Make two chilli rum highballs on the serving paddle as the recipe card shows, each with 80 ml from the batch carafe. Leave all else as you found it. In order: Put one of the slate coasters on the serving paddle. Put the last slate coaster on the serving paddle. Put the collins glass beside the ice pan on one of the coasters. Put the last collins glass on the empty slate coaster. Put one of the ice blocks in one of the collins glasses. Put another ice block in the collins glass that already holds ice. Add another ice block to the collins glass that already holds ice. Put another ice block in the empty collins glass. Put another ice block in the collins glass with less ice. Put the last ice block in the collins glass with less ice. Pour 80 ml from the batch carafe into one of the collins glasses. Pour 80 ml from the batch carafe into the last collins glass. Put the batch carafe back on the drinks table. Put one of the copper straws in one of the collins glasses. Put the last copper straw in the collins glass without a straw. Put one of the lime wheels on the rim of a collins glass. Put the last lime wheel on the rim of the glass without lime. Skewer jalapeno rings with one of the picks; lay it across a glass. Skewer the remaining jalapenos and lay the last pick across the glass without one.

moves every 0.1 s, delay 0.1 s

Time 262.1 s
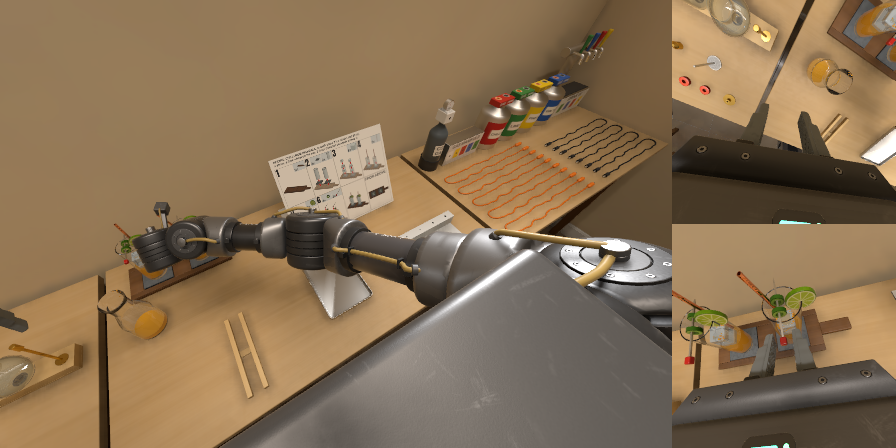C551 R395642346464571561586500552024e492594314 L361613273500600500569500572042e355526216 E470551

hold
R503487494e505505502
R507474490500500500540e509507504
R511471497500500500540
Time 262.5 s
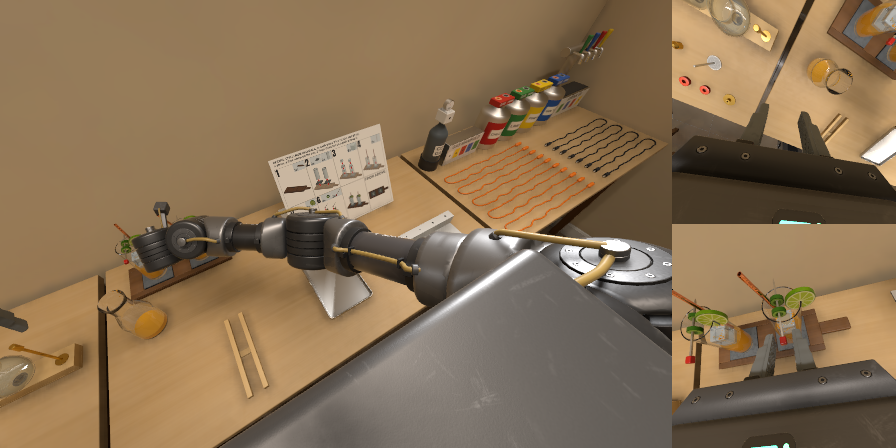C551 R395640345464571561586500552024e492595315 L361613273500600500569500572042e355526216 E470551

R513477510500500500540
R516484527500500500540
R519488541500500500540
R521488549500500500532
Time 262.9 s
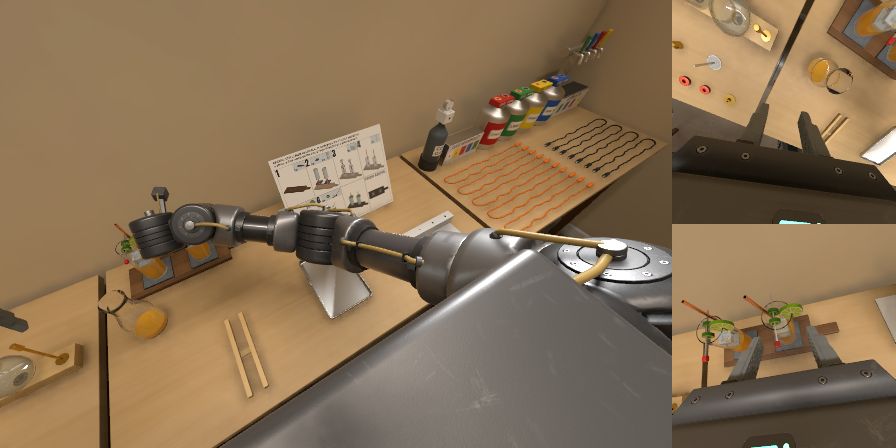C551 R400630349463571560585500552068e497596319 L361613273500600500569500572042e355526216 E470551

R522488550
R523488550
R525487550
R526487548
